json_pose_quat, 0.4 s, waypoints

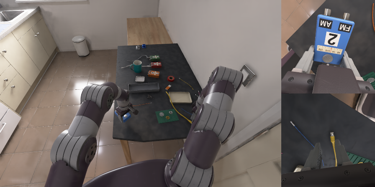R 368 -492 68, -1 1 -100, -46 89 1, 34. L 488 -46 66, 0 0 -100, 50 -87 -1, 64. Base. Camera 19 -23 831, 63 -17 -75, -26 -97 0
{"right": {"position": [0.368, -0.492, 0.068], "rotation": [0.005, 0.239, -0.971, -0.006], "gripper": 0.034}, "left": {"position": [0.488, -0.046, 0.066], "rotation": [0.003, -0.966, -0.257, 0.001], "gripper": 0.064}, "base": [0.000, 0.000, 0.000]}

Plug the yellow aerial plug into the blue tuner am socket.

{"right": {"position": [0.368, -0.475, 0.030], "rotation": [0.001, 0.236, -0.972, -0.004]}, "left": {"position": [0.467, -0.035, 0.139], "rotation": [0.005, -0.966, -0.257, 0.003], "gripper": 0.054}}
